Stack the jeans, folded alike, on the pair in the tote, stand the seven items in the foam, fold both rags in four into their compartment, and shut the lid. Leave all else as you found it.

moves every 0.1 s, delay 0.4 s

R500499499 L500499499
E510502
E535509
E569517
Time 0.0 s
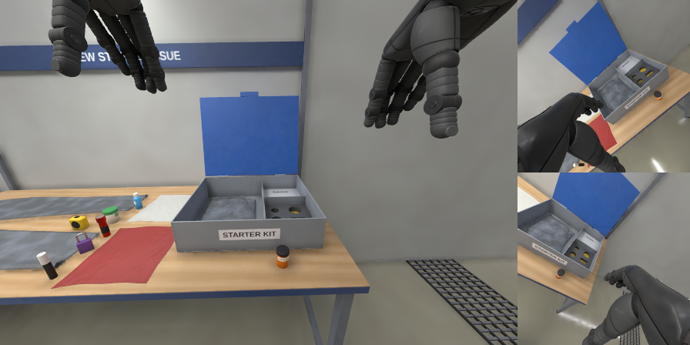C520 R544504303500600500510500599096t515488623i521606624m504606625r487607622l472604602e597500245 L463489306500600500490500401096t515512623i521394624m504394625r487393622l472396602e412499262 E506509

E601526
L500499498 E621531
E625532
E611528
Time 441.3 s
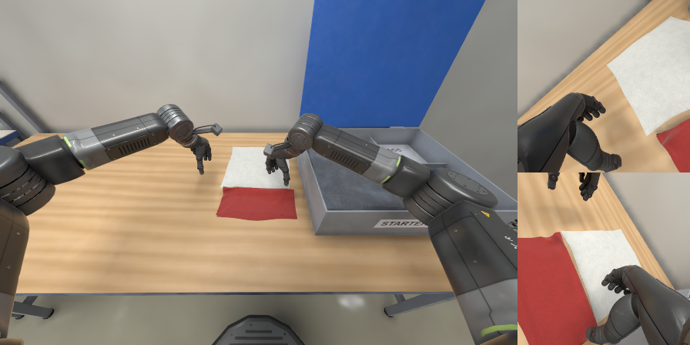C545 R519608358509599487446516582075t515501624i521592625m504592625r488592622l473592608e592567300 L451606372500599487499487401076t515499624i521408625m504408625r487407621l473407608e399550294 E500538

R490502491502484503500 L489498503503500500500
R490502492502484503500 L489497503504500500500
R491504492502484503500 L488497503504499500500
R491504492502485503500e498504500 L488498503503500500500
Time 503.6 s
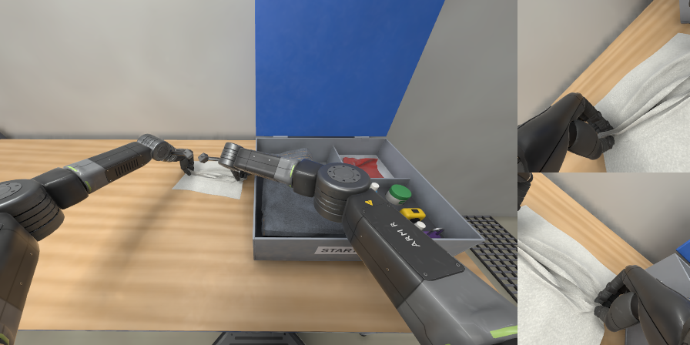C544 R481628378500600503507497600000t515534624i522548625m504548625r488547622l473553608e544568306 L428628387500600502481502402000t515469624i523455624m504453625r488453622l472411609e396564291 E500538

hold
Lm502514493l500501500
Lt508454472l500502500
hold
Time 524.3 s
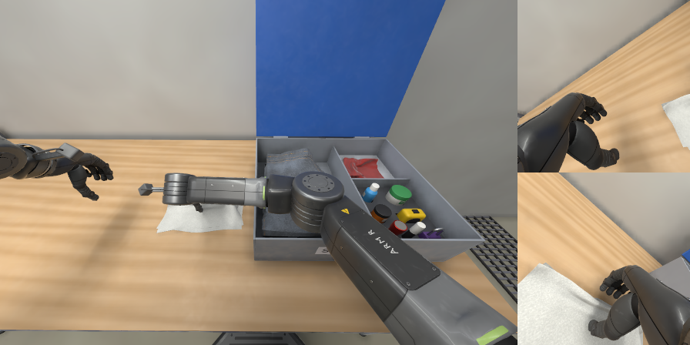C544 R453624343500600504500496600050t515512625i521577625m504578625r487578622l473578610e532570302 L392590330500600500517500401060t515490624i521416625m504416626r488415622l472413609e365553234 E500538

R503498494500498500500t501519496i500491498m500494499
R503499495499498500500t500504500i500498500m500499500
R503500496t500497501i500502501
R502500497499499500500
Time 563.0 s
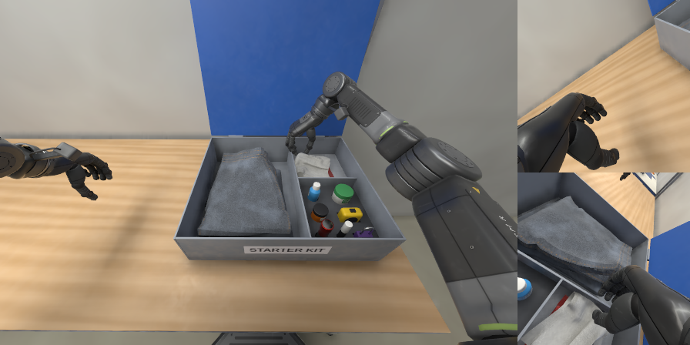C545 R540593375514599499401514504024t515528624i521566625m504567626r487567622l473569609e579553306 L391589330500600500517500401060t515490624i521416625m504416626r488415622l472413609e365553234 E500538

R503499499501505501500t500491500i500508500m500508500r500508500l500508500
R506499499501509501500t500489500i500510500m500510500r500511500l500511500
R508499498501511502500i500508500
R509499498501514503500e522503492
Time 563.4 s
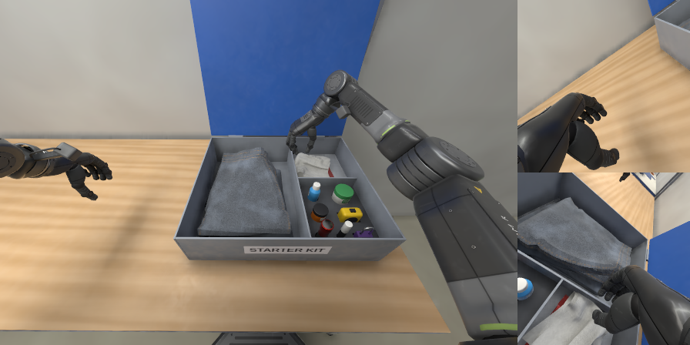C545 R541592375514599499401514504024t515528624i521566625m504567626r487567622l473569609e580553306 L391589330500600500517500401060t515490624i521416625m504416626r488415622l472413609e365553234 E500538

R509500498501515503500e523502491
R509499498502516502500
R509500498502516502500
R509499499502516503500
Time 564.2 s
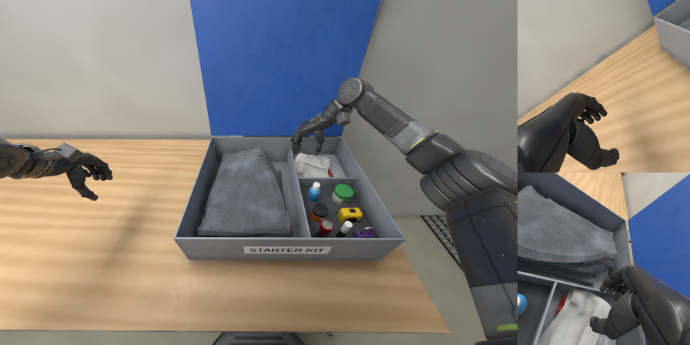C545 R546592375508600498408508539046t515517624i521577625m504577626r487578622l473580609e595556300 L391590330500600500517500401060t515490624i521416625m504416626r488415622l472413609e365553234 E500538

R509500498502516502500
R508501498501517502500
R507501498501517503500
R507501499502516502500
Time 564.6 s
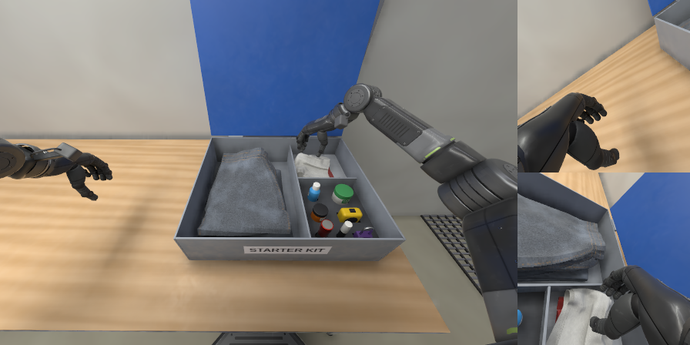C545 R548592375504600498418504557046t515517624i521577625m504577626r487578622l473580609e602558296 L391589330500600500517500401060t515490624i521416625m504416626r488415622l472413609e365553234 E500538

R507501499502516501500e510497492
R507501499501516500500e508496493
R507501498501517500500e506496495
R507503498501517500500e505498496
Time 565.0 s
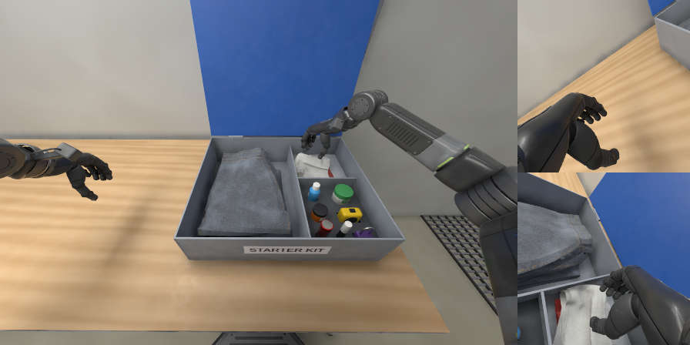C545 R551593374500600500435500576046t515517624i521577625m504577626r487578622l473580609e607558292 L391589330500600500517500401060t515490624i521416625m504416626r488415622l472413609e365553234 E500538

R506503499501517501500
R506504499501516501500
R506504498501516500500
R507505498501517500500
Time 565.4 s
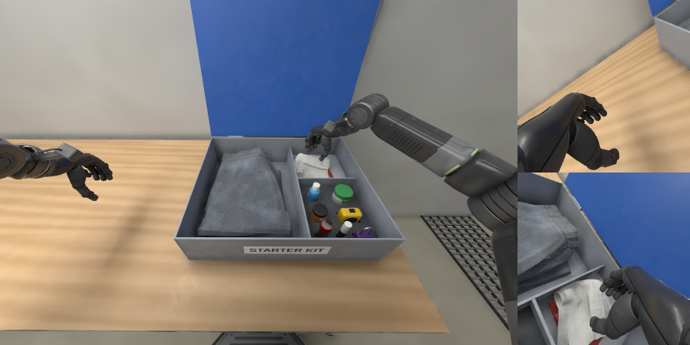C544 R554594374500600502455499589046t515517624i521577625m504577626r487578622l473580609e611558289 L391590330500600500517500401060t515490624i521416625m504416626r488415622l472413609e365553234 E500538

R506505498501517500500
R506506498501517500500
R505507499502516500500
R505507499502516500500
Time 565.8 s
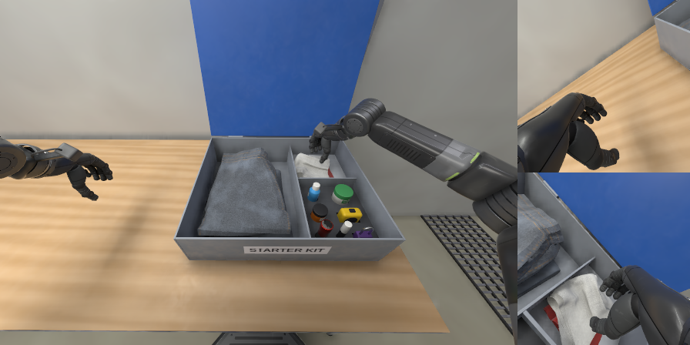C545 R556596374500600503474497596046t515517624i521577625m504577626r487578622l473580609e612558288 L391590330500600500517500401060t515490624i521416625m504416626r488415622l472413609e365553234 E500538

R505507498501516500500
R505507498501517500500e495500504
R505507499501516500500
R504506499501514500500
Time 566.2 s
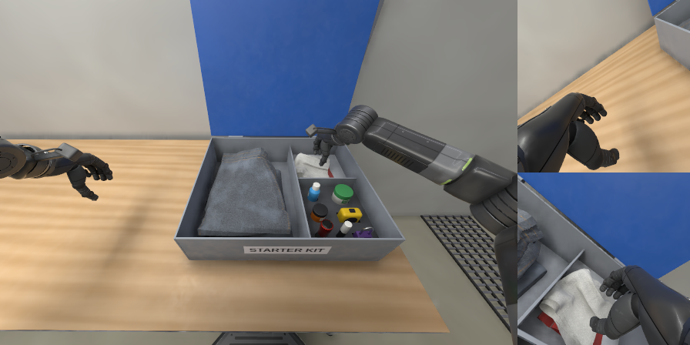C544 R558599374501600505500495600046t515517624i521577625m504577626r487578622l473580609e612559288 L391590330500600500517500401060t515490624i521416625m504416626r488415622l472413609e365553234 E500538

R504506498501512500500
R503504498501509500500
R503502499500506500500
R502501499500503500500
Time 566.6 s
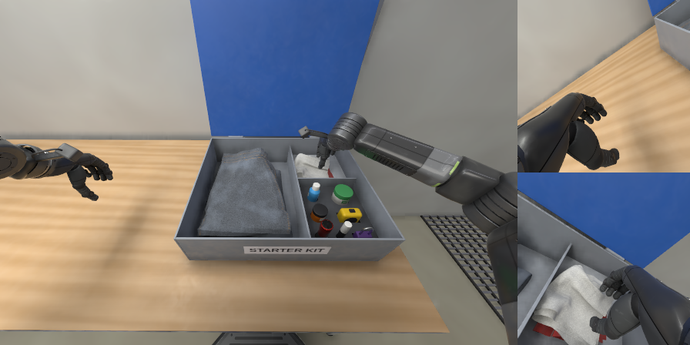C544 R560603374502600506523494597046t515517624i521577625m504577626r487578622l473580609e610560290 L391590330500600500517500401060t515490624i521416625m504416626r488415622l472413609e365553234 E500538

R501500499
hold
hold
hold
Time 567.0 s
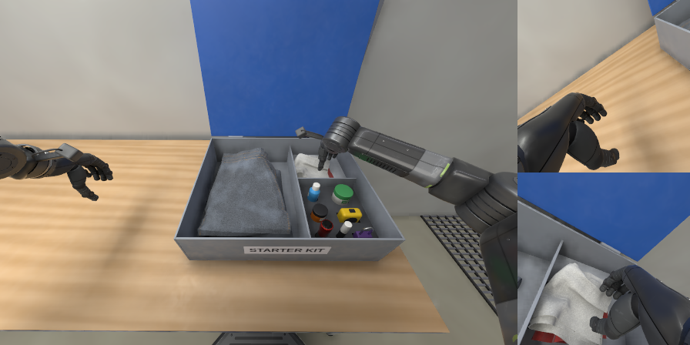C544 R561604374503600507534493594046t515517624i521577625m504577626r487578622l473580609e608561291 L391590330500600500517500401060t515490624i521416625m504416626r488415622l472413609e365553234 E500538

R501500499
R501502499
R501504499
R501505499
R501505499500500501500
R501505499
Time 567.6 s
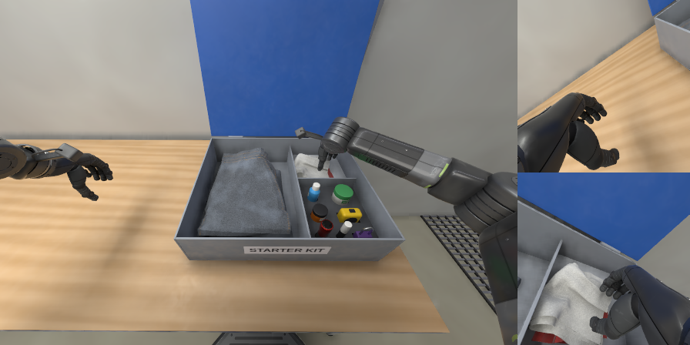C544 R561605374503600507535493594046t515517624i521577625m504577626r487578622l473580609e608561291 L391590330500600500517500401060t515490624i521416625m504416626r488415622l472413609e365553234 E500538

R501505499
R501505499
R501505499
R501505499
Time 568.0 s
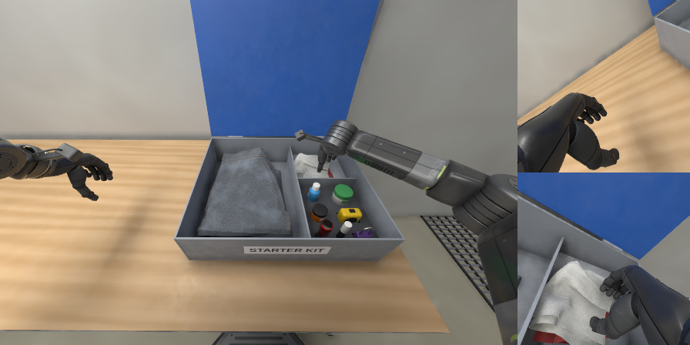C544 R561607374503600507535493594046t515517624i521577625m504577626r487578622l473580609e608562291 L391590330500600500517500401060t515490624i521416625m504416626r488415622l472413609e365553234 E500538

R500505499
R500505499
R501505499
R501505498
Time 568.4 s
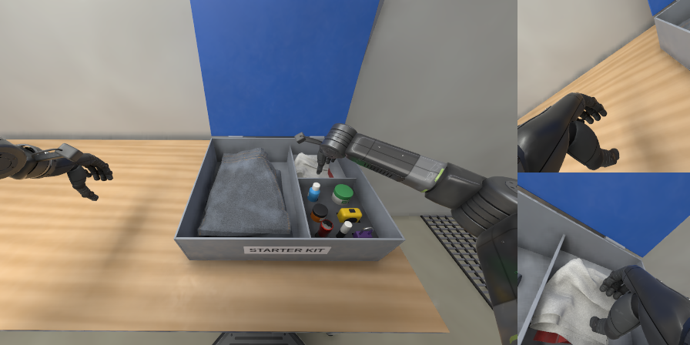C544 R561610374502600507535493594046t515517624i521577625m504577626r487578622l473580609e608563291 L391590330500600500517500401060t515490624i521416625m504416626r488415622l472413609e365553234 E500538

R501505498
R501504499
R501503499
R501499499
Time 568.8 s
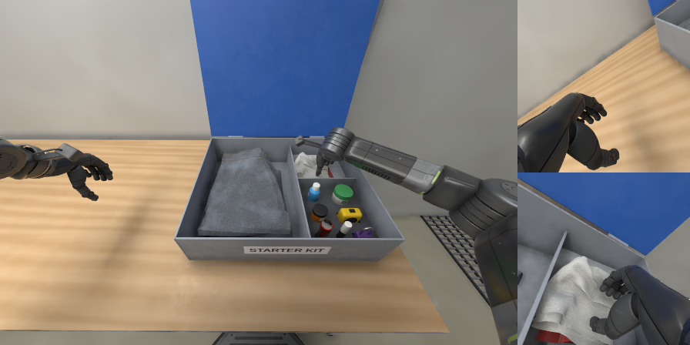C544 R561612374502600507535493594046t515517624i521577625m504577626r487578622l473580609e608564291 L391590330500600500517500401060t515490624i521416625m504416626r488415622l472413609e365553234 E500538

hold
Rt499499500
hold
Rt499499500
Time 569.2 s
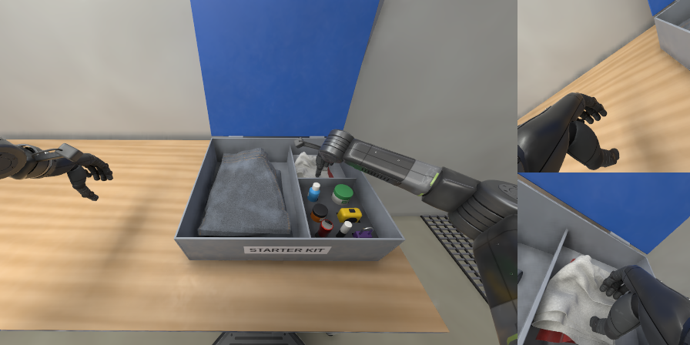C544 R561613374502600507535493593045t515517624i521577625m504577626r487578622l473580609e608565291 L391590330500600500517500401060t515490624i521416625m504416626r488415622l472413609e365553234 E500538

hold
Rt499496500i500502500m500502500r500502500l500502500
R502500500
R502500501t500494500i500503500m500504500r500503500l500503500
R502500501t500494500i500503500
R502500501t500493500i500504500m500504500r500503500l500503500
R502500501i500505500
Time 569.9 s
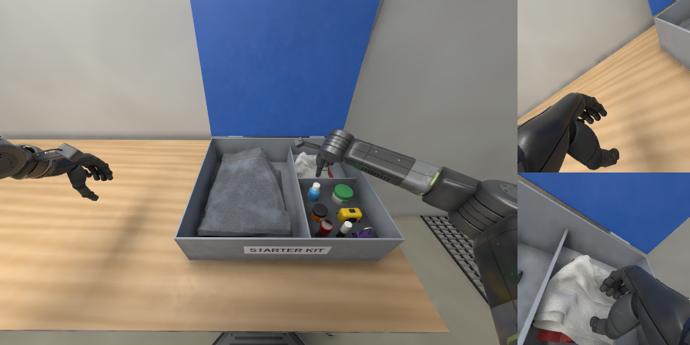C544 R561613374502600506535493594046t515516624i521578625m504577626r487578622l473580610e608565291 L391590330500600500517500401060t515490624i521416625m504416626r488415622l472413609e365553234 E500538

R502500502t499493500i500506500m500504500r500503500l500503500
Rt499493500i500507500m500504500r500503500l500503500
R502500502t500493500i500508500m501505500r500504500l500503500
Rt500493500i500508500m501505500l500502500
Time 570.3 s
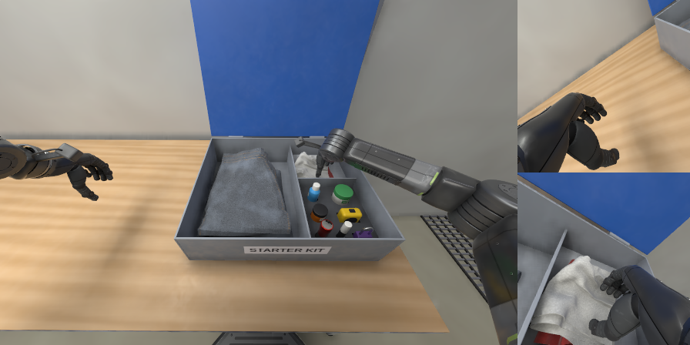C544 R561613374502600506535493594053t515512624i521580625m504581625r487581622l472584610e608565291 L391590330500600500517500401060t515490624i521416625m504416626r488415622l472413609e365553234 E500538

R502501502t500493500i500510500m501506500r500504500l500503499
R502501502m500503500
R502500502t500494499i500509499m500502500r500504500l500503499
R502500501t500494499i500508499
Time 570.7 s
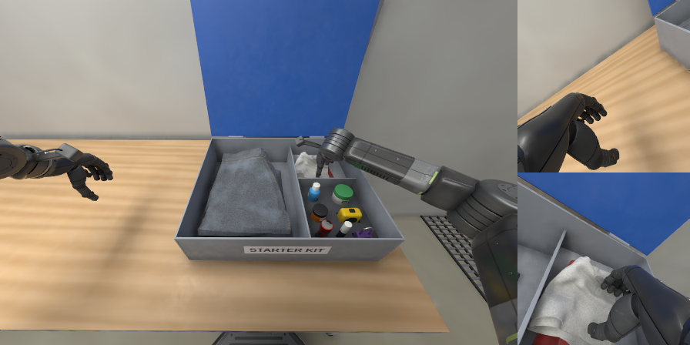C544 R562613375502600506535493594062t515507624i521584625m504585625r487585622l472588609e607565291 L391590330500600500517500401060t515490624i521416625m504416626r488415622l472413609e365553234 E500538

R502500501r500501500
Rt501508501i500495501m500498500r500495500l500496501
Rt501519501i500488501m500495500
Rt501528499i500483500m500493499
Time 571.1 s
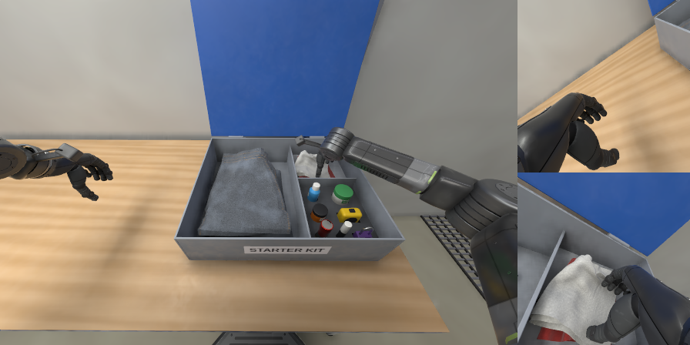C544 R562613376502600506535493594072t515503625i521590626m505590625r487589622l473589609e607565292 L391590330500600500517500401060t515490624i521416625m504416626r488415622l472413609e365553234 E500538

Rt501523498i500486500m500493499r500497500l500498500
Rt500512498i500491499m500492499r500493500l500494500
Rt500508498i500491499m500490500r500488500l500489499
Rt500503499i500493499m500491500r500488500l500488499
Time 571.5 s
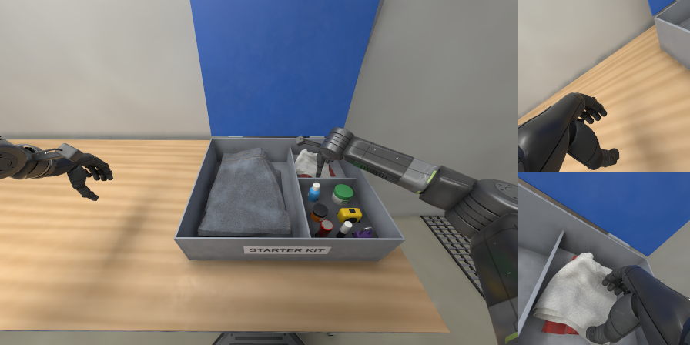C544 R562613377502600507535493594069t515506625i521590626m505588625r487587622l472588610e607565292 L391590330500600500517500401060t515490624i521416625m504416626r488415622l472413609e365553234 E500538

Rt500499501i500496500r500491500
Rt500497501m499496500r500493500l500494500
Rt500496501r500495500l500496500
Rm500498501r500496500l500496500
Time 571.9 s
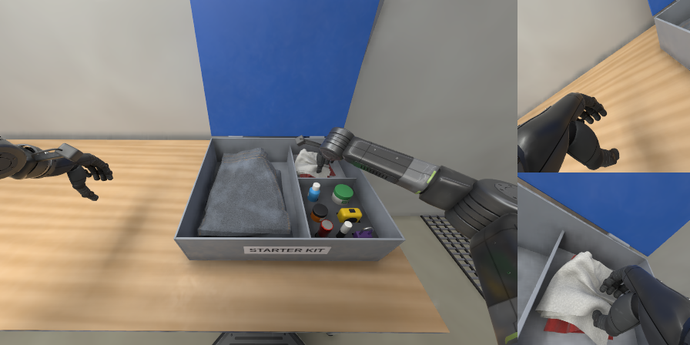C544 R562613377502600506535493594034t516527623i521575625m505578624r487579622l472580610e607565292 L391590330500600500517500401060t515490624i521416625m504416626r488415622l472413609e365553234 E500538

Rt500498501
hold
Rt500499501m500499500r500499500l500499500
Ri500499500r500498500l500498500
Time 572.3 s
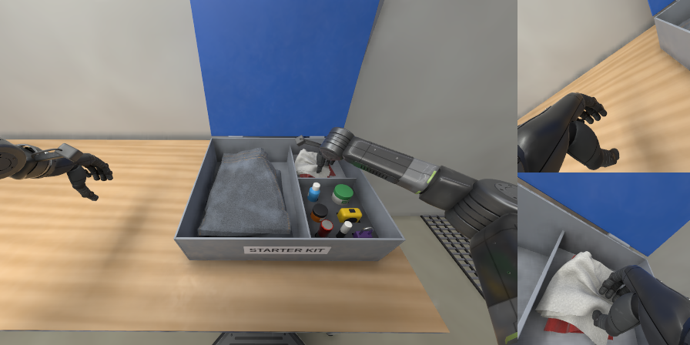C544 R562613377502600507535493594030t516527623i521571625m504572624r487570622l472571609e607565292 L391590330500600500517500401060t515490624i521416625m504416626r488415622l472413609e365553234 E500538

Rm500498500
hold
Rr500499500
Ri500499501l500499500
Rr500499500
R501498499i500499500
R501496499r500503500l500503500
R501493499i500501500m500501500r500506500l500506500
R501491499t500499500m500502500r500506500l501506500
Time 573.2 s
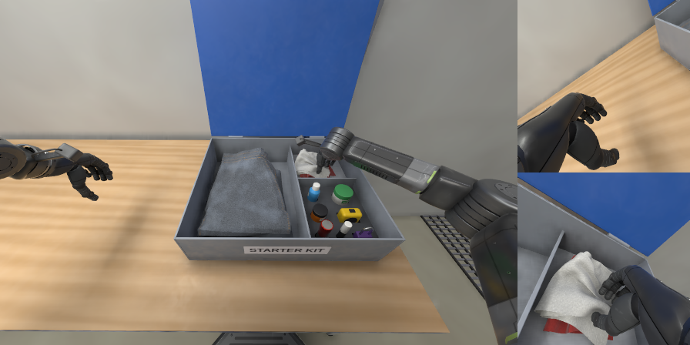C544 R562613377502600507535493594030t515524624i521570625m504569625r487564622l472567609e607565292 L391590330500600500517500401060t515490624i521416625m504416626r488415622l472413609e365553234 E500538

R501489499
R501488500
R501487500l500501500
R501488499
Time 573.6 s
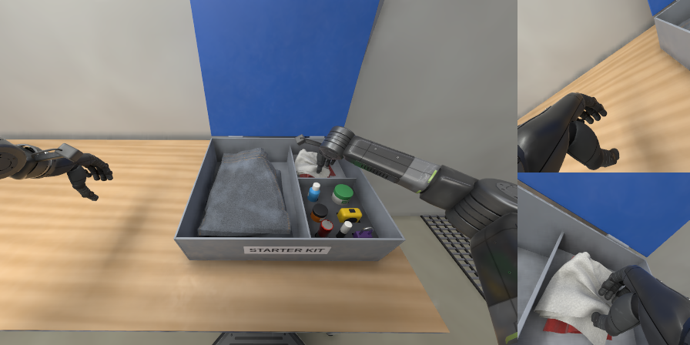C544 R562612377502600507535493594030t515524625i521569625m504569625r487567622l472569609e607565292 L391590330500600500517500401060t515490624i521416625m504416626r488415622l472413609e365553234 E500538

R500489499
R501489499
R501490499
R501492499
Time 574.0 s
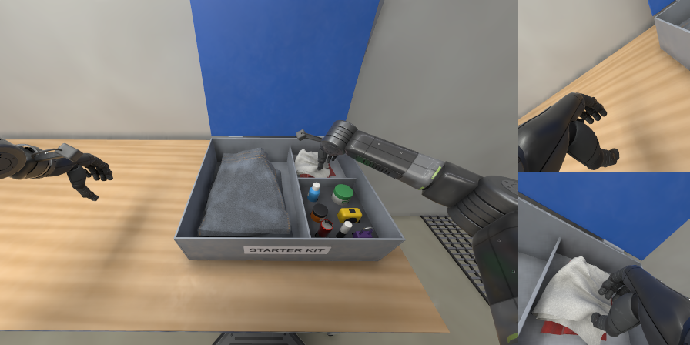C544 R562608377502600507535493594032t515523624i521570626m504570625r487570622l473572609e607563292 L391590330500600500517500401060t515490624i521416625m504416626r488415622l472413609e365553234 E500538

R501495499
hold
hold
hold
